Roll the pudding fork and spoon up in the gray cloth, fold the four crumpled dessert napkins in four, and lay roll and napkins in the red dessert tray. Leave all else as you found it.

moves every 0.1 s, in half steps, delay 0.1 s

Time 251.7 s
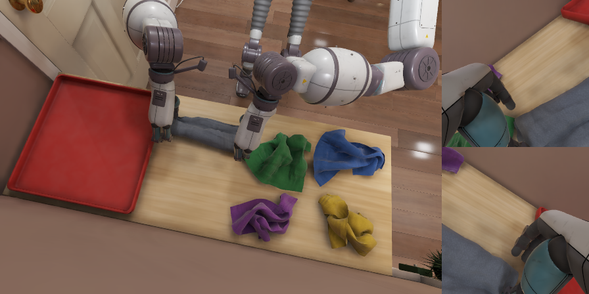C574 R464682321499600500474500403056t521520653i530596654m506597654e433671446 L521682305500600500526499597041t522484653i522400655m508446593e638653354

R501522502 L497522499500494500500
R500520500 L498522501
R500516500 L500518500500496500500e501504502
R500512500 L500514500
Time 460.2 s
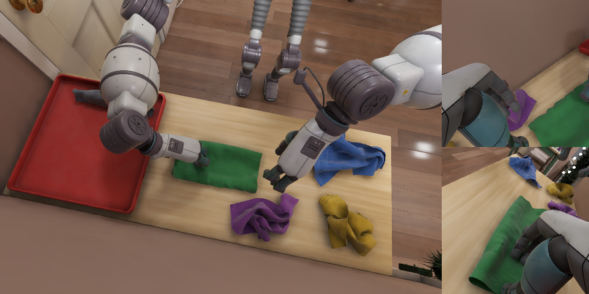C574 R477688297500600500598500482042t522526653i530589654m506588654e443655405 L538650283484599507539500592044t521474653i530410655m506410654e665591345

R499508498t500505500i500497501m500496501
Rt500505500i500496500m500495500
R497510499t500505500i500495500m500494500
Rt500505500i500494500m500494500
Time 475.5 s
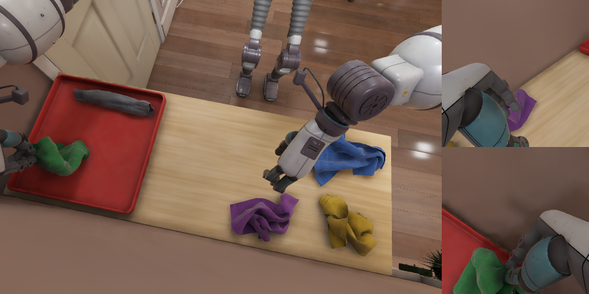C574 R385648287491598520478518404000t523549653i530566655m505557652e424617406 L538651283484599507539500592044t521474653i530410655m506410654e665591345

R499530496
R499526496496500499500
R499524498496500499500e493506509
R499520498
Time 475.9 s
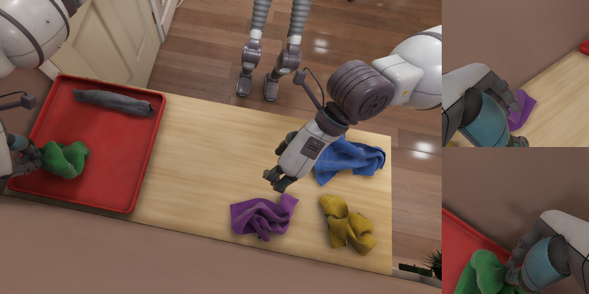C574 R384654286492598517479515403000t523549653i530566655m505557652e424620407 L538651283484599507539500592044t521474653i530410655m506410654e665591345

R499512498
R499508498
hold
R500500500
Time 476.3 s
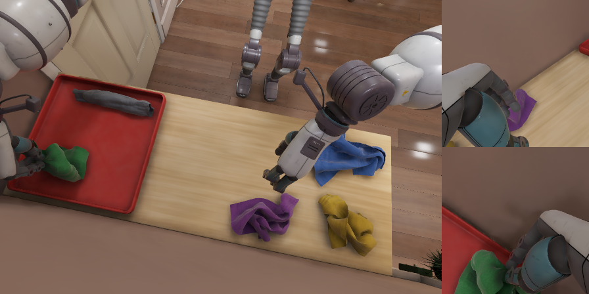C574 R384657285493598516479514403000t523549653i530566655m505557652e424621408 L538651283484599507539500592044t521474653i530410655m506410654e665591345

hold
hold
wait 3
R500508500497500499500
R498516501496500499500
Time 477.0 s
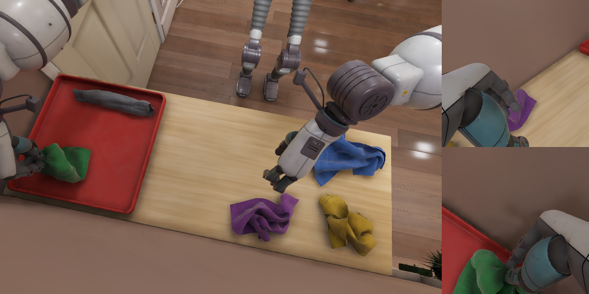C574 R384657285493598516479514403000t523549653i530566655m505557652e424621409 L538651283484599507539500592044t521474653i530410655m506410654e665591345

R497526503496498499500
R497530503496498499500
R498534501493498498500
R498534501493498498500
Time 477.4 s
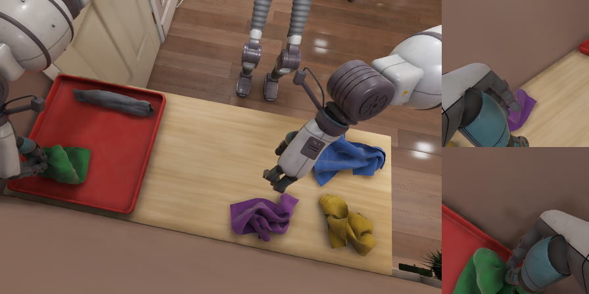C574 R384661286493599513479512403000t523549653i530566655m505557652e423623411 L538651283484599507539500592044t521474653i530410655m506410654e665591345

R498534501493498498500
R496532501493498498500
R497532503493498498500
R497530503496498499500
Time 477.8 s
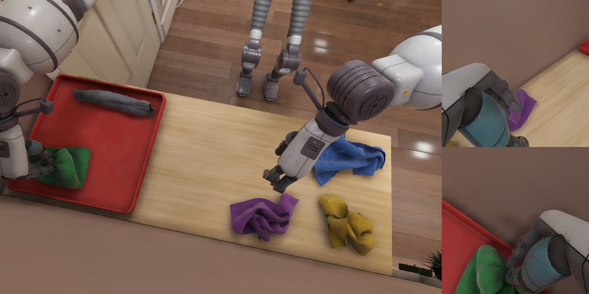C574 R383668286494599508481507402000t523549653i530566655m505557652e422627414 L538651283484599507539500592044t521474653i530410655m506410654e665591345

R499528503496498499500
R499524504496498499500
R500524511495498498500
R498522513
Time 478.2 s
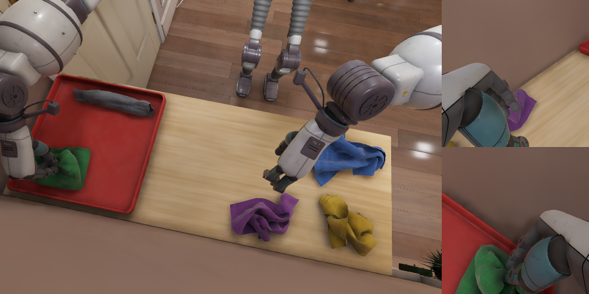C574 R383674286494600505482504402000t523549653i530566655m505557652e422631417 L538651283484599507539500592044t521474653i530410655m506410654e665591345

R500526517497498497500
R502524516
R501524519497498499500
R501518519497498499500
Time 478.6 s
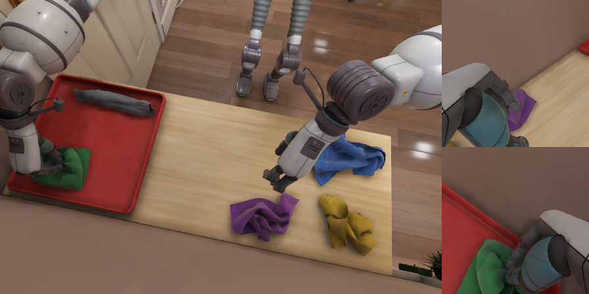C574 R383678289496600503484502401000t523549653i530566655m505557652e420633422 L538651283484599507539500592044t521474653i530410655m506410654e665591345

R501518519497498499500
R502516516497498499500
R500514513
R501510508499498498500
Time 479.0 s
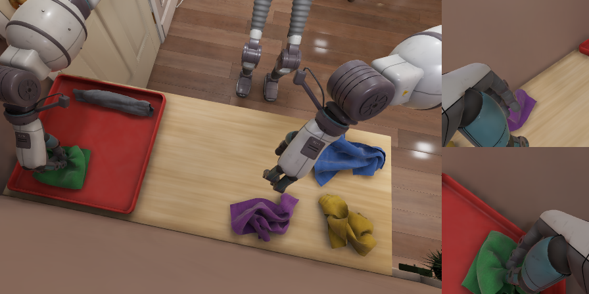C574 R383682293496600501485500401000t523549653i530566655m505557652e419636427 L538651283484599507539500592044t521474653i530410655m506410654e665591345

R499506504
hold
hold
hold
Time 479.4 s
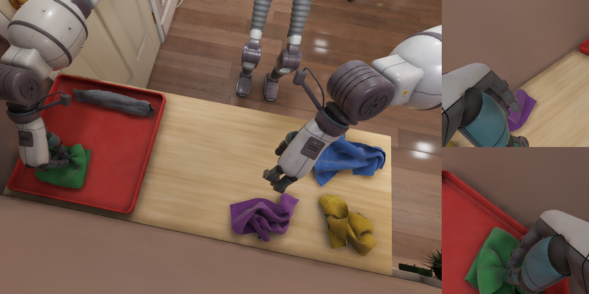C574 R383683294497600500486500401000t523549653i530566655m505557652e418636428 L538651283484599507539500592044t521474653i530410655m506410654e665591345

hold
Rt501522490i499486493m501502499
Rt499497498i499508499m501520502
Rt498478500i499521500m500531503
Rt498474501i499520500m500525502
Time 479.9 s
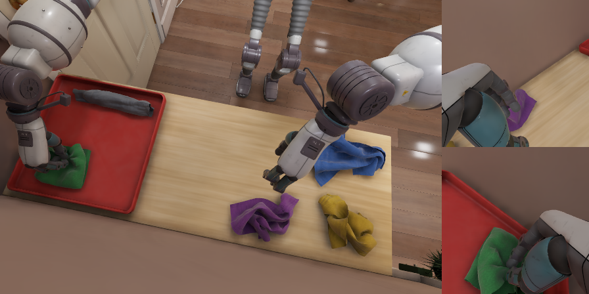C574 R383683294497600500486500401000t523549652i530569654m505567653e418636428 L538651283484599507539500592044t521474653i530410655m506410654e665591345

Ri500519500m501517501
Rt500491500i500508499
Rt500499500i500503500
hold
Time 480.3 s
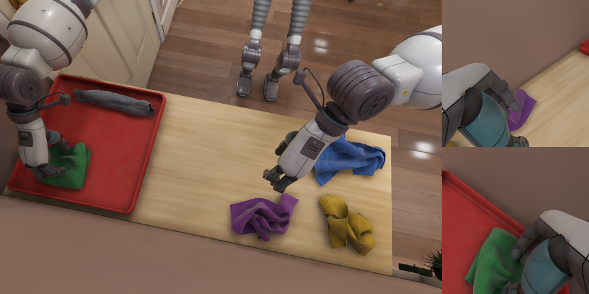C574 R383683294497600500486500401044t521525653i530591654m506589655e418636428 L538651283484599507539500592044t521474653i530410655m506410654e665591345

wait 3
R501494502
R501488502
R500482500
R500480500
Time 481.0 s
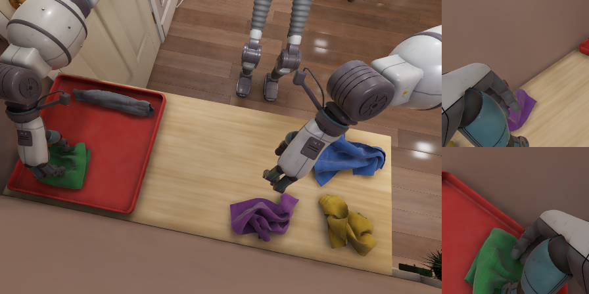C574 R383682294497600500486500401044t521526653i530590655m506590655e418636428 L538651283484599507539500592044t521474653i530410655m506410654e665591345

R500476500
R500474500
R502472499500502500500
R502472499e494484500
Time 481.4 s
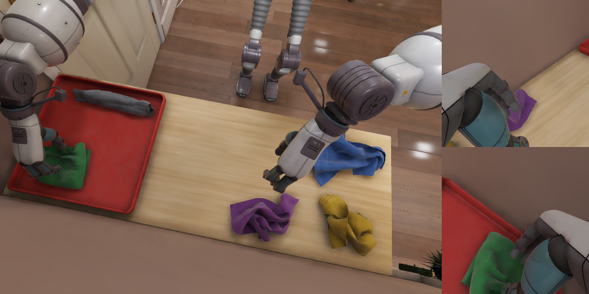C574 R383678294497600500486500401044t521526653i530590655m506590655e417634428 L538651283484599507539500592044t521474653i530410655m506410654e665591345

R501470502
R502466506501500502500
R506462511503502503500
R509456512506502504500
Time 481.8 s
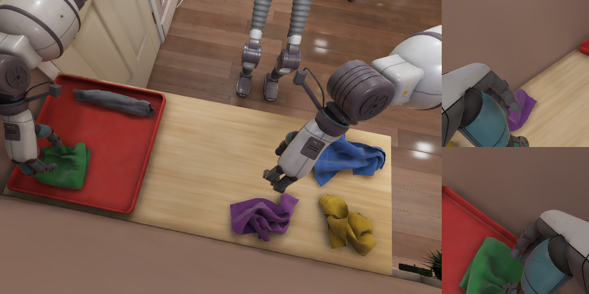C574 R384671295496600501485500401044t521526653i530590655m506590655e416631429 L538651283484599507539500592044t521474653i530410655m506410654e665591345

R511454513506504504500
R512452515507504506500
R513452519507504506500
R513452519508504505500
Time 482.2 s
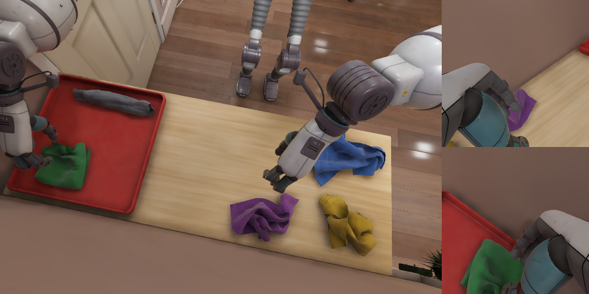C574 R386663297493600504483503402044t521526653i530590655m506590655e414628430 L538651283484599507539500592044t521474653i530410655m506410654e665591345

R513458517508504504500
R511462513506504504500
R509470512506504504500
R507476508
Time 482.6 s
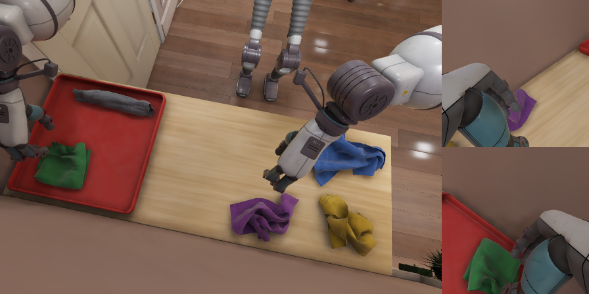C574 R388654301489599509480507402044t521526653i530590655m506590655e413625431 L538651283484599507539500592044t521474653i530410655m506410654e665591345

R504486505
hold
hold
hold
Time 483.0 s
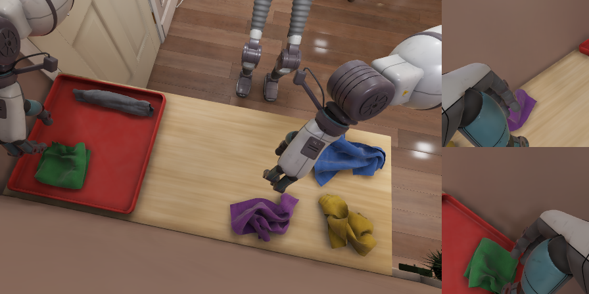C574 R389650302488599511478508403044t521526653i530590655m506590655e413623431 L538651283484599507539500592044t521474653i530410655m506410654e665591345

R498504501500506500500i500499500
R498508501500514500500
R498512501498520501500
R497512499498522501500
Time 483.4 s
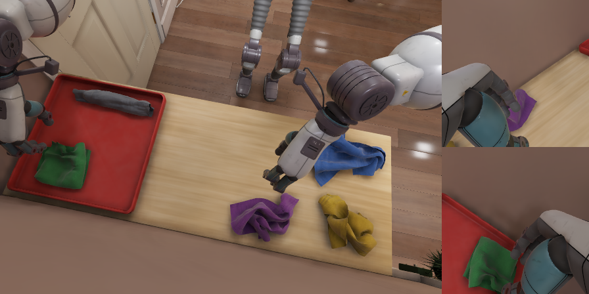C574 R389651302489599511473508404043t521526653i530590655m506590655e413624431 L538651283484599507539500592044t521474653i530410655m506410654e665591345

R496512499496524501500
R496512499496526499500t500501500i500499500m500499500e499500503
R496514501496528499500
R496514501496530499500
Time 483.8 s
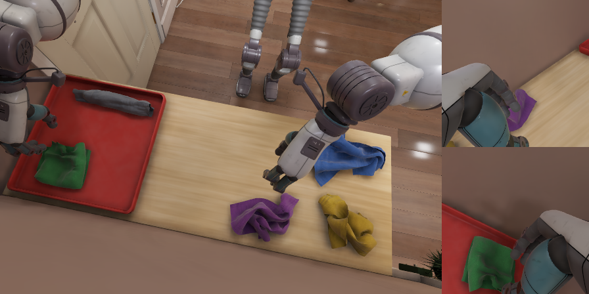C574 R388654302491599510456506410043t521526653i530589655m506590655e413625431 L538651283484599507539500592044t521474653i530410655m506410654e665591345

R498516501496532501500t500501500
R497516499498534501500t500501500m500499500
R496516499498536501500
R496516499496536499500i500499500
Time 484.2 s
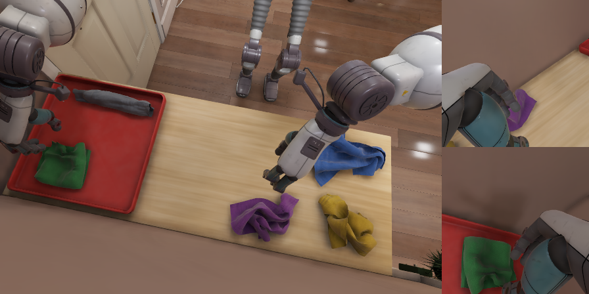C574 R387657302494599510437504423041t521527653i529589655m506589655e414626431 L538651283484599507539500592044t521474653i530410655m506410654e665591345

R496518501496536499500t500501500
R496518501496536501500m500499500
R496518499496536501500
R496520499496536501500i500499500
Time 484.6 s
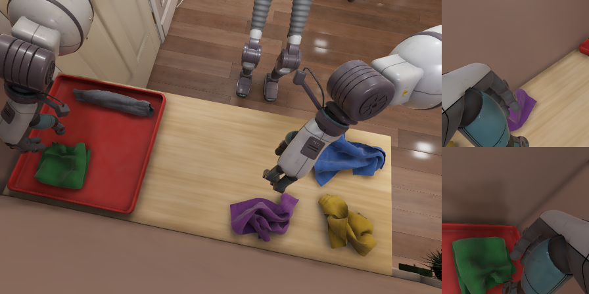C574 R386661302496600508419502441039t521528653i529588655m506588655e416629428 L538651283484599507539500592044t521474653i530410655m506410654e665591345

R496520501496536501500t500501500
R496520501496536501500e512508481
R496520501496534501500
R496518499498532501500t500501500m500499500
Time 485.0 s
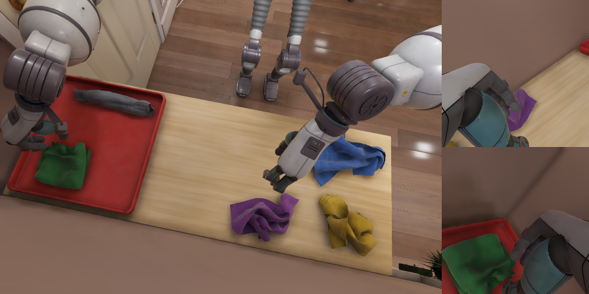C574 R386665302498600505407500463038t522528653i529587655m506587655e418632424 L538651283484599507539500592044t521474653i530410655m506410654e665591345

R496520499497532499500
R497520499497530499500i500499500
R496522501496528501500t500501500
R498520501498524501500
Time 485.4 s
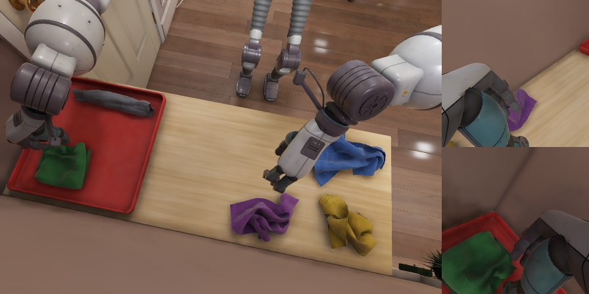C574 R385669302500600503401500484037t522529653i529586655m506587655e421634420 L538651283484599507539500592044t521474653i530410655m506410654e665591345

R498520501498522501500
R498520501498520501500
R500522500498516501500
R500520500500512500500i500499500
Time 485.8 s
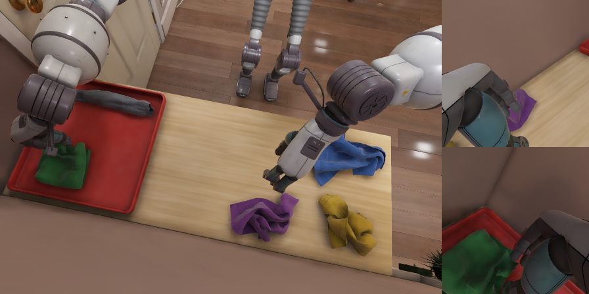C574 R385673302500600501400500500036t522529653i529586655m506587655e424636416 L538651283484599507539500592044t521474653i530410655m506410654e665591345

R498520501500508500500t500501500m500499500
R498520501500506500500
R500522500
R500524500
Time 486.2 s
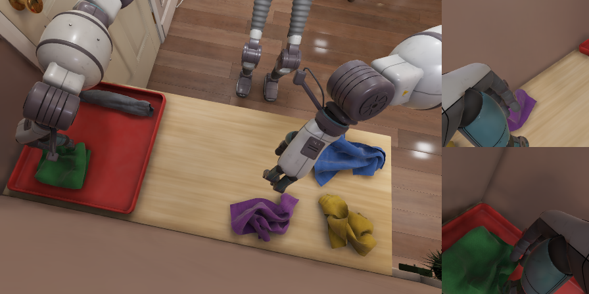C574 R384677302500600501400500505035t522530653i529585655m506586655e426638415 L538651283484599507539500592044t521474653i530410655m506410654e665591345

R500528500e499504504
R500528500
R500526500
R500524500
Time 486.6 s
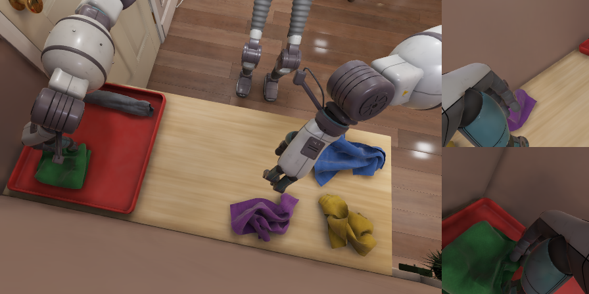C574 R384682302500600501400500505034t522530653i529585655m506586655e426639415 L538651283484599507539500592044t521474653i530410655m506410654e665591345

R500518500
R500512500t499499500i500502500m500501500
Rt499498500i500503500m500503500
hold
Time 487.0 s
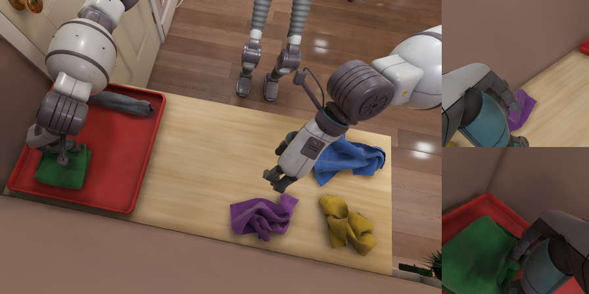C574 R384686302500600501400500505035t522530653i529586655m506586655e427640415 L538651283484599507539500592044t521474653i530410655m506410654e665591345

Rt500498500
hold
Rt500497500i500503500m500503500
Rt500497500
hold
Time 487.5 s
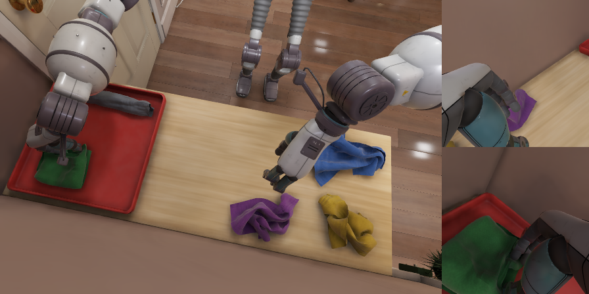C574 R384686302500600501400500505042t521527653i529589655m506590655e427641415 L538651283484599507539500592044t521474653i530410655m506410654e665591345

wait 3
Rt500497500i500503500m500503500
hold
R499500498
hold
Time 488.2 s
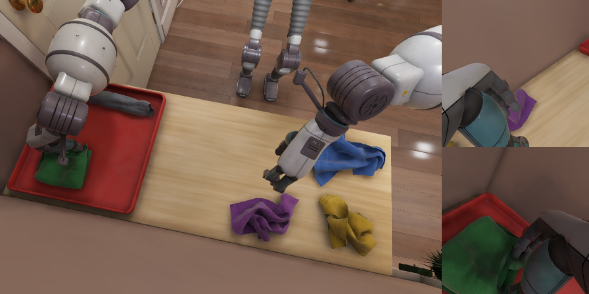C574 R384686302500600501400500505049t521523653i530593655m506594655e427641415 L538651283484599507539500592044t521474653i530410655m506410654e665591345

hold
hold
Rt501496500i500503500m500503500
hold
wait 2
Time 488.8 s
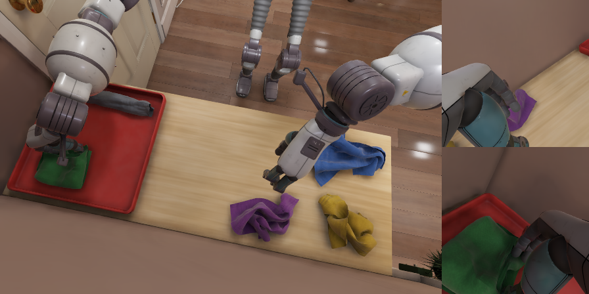C574 R384686302500600501400500505055t521521653i530595655m506596655e427641415 L538651283484599507539500592044t521474653i530410655m506410654e665591345

hold
Rt500499500i500501500
R502500499t500497500i500503500m500503500
hold
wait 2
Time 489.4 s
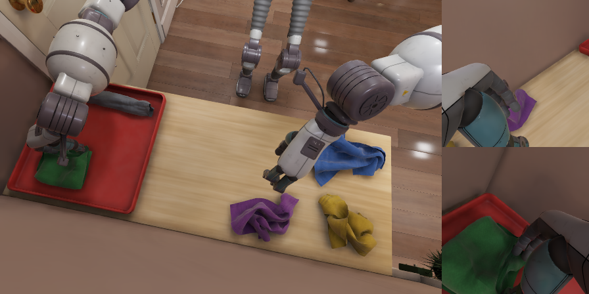C574 R385686302500600501400500505062t521517653i530599655m506600655e427641415 L538651283484599507539500592044t521474653i530410655m506410654e665591345

hold
Rt500499500i500501500
Rt500497500i500503500m500503500
hold
Rt500497500
hold
Ri500501500
Rt500499500m500501500
Rt500497500i500503500m500503500
R499500498i500503500
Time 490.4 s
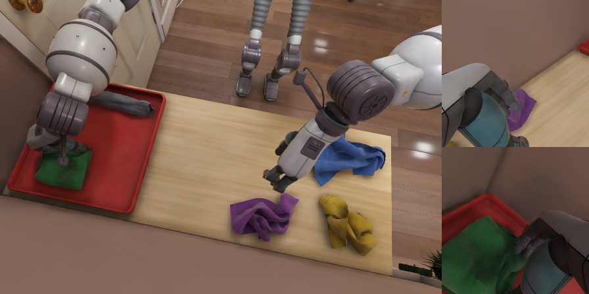C574 R385686302500600501400500505068t521514653i530602655m506603655e427641415 L538651283484599507539500592044t521474653i530410655m506410654e665591345

hold
hold
Rt500499500
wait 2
R500492500
R500484500
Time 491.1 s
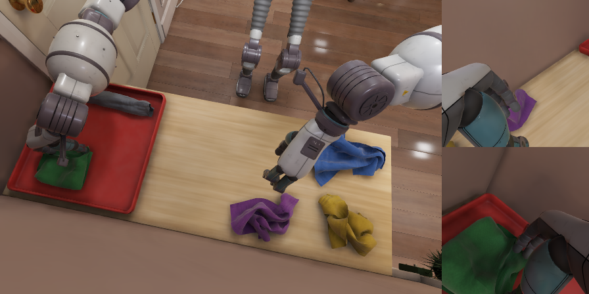C574 R384686302500600501400500505073t521511653i530605655m506605655e427641415 L538651283484599507539500592044t521474653i530410655m506410654e665591345

R500474500498500501500
R502470499
R502468499
R502468499
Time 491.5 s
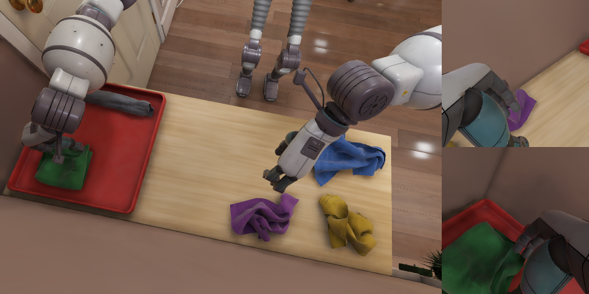C574 R385680302500600500400500505073t521511653i530605655m506605655e426639415 L538651283484599507539500592044t521474653i530410655m506410654e665591345

R500470500
R502472499
R502474499t500501500i500499500m500499500
R504474501500496500500m500498500
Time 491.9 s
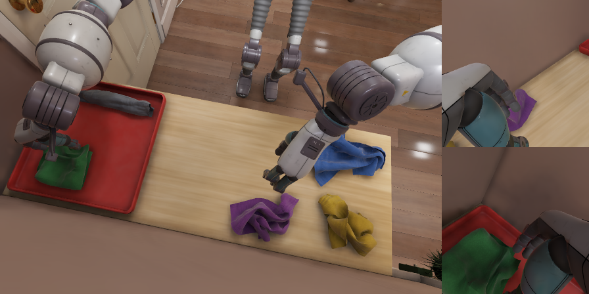C574 R385674302500600500400500505073t521511653i530605655m506605655e426637415 L538651283484599507539500592044t521474653i530410655m506410654e665591345

R505474502502492499500t500503500i500498500m500499500
R508476504502486499500t501510500i500494500m500497500
R508476504504482499500t500502500i500498500m500498500e484484514
R510476505503478497500t500506500i500496500m500496500
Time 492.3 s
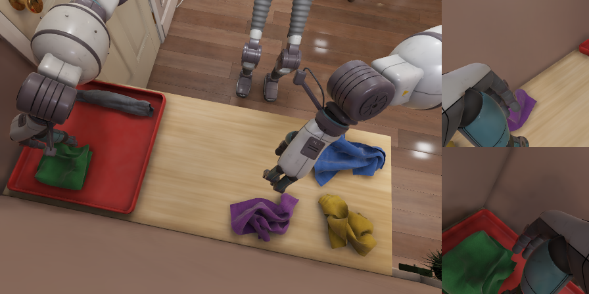C574 R386669302500600501400500498065t522516653i530601655m506603655e425636416 L538651283484599507539500592044t521474653i530410655m506410654e665591345

R510474505503476497500t500497500i500501500m500499500
R512476504503474497500t500499500i500499500m500498500
R513476506505470496500
R517478505506468493500t500501500i500499500m500498500
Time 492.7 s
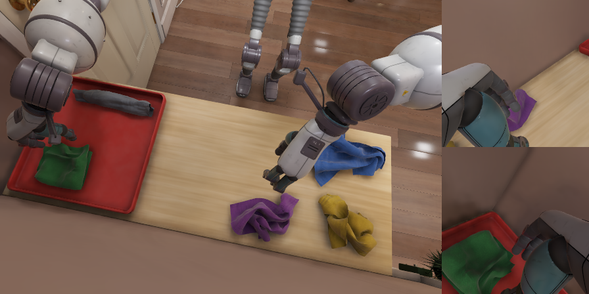C574 R388664303501600504402502481064t522516653i530600655m506601655e421633419 L538651283484599507539500592044t521474653i530410655m506410654e665591345

R515478507504468494500t500504500i500498500
R517476506505466496500t500501500m500498500
R515478507505464496500t500503500i500497500
R517478505504464494500t500501500i500498500m500498500
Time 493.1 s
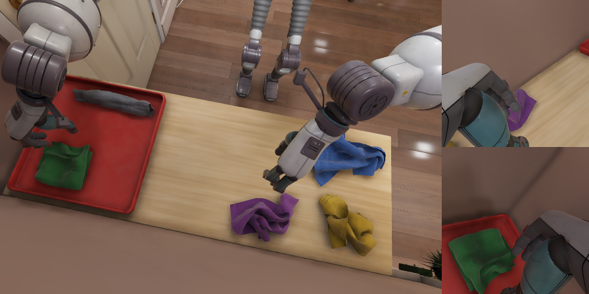C574 R392660305502600508409506459060t522518653i530599655m506599655e418631424 L538651283484599507539500592044t521474653i530410655m506410654e665592345

R515480507506466493500t500503500i500498500
R517480506507466495500t500501500m500498500
R515480505505468496500e488482515
R515482505505468496500t500501500i500499500m500498500
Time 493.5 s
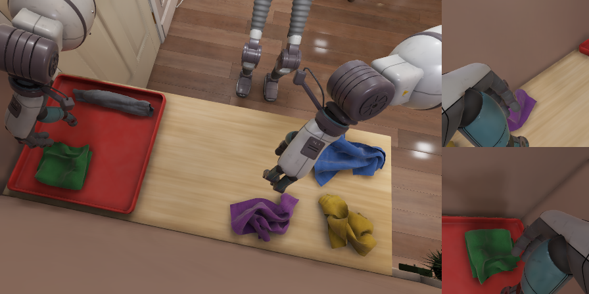C574 R395656306503599513422510438056t522520653i530596655m506597655e416629427 L538651283484599507539500592044t521474653i530410655m506410654e665592345

R513484506504470494500t500503499i500497499
R513488506504474494500t500501500i500498500m500498500
R510488505503478497500t500502500i500498500
R511488502503480497500t500506499i500496499m500497499
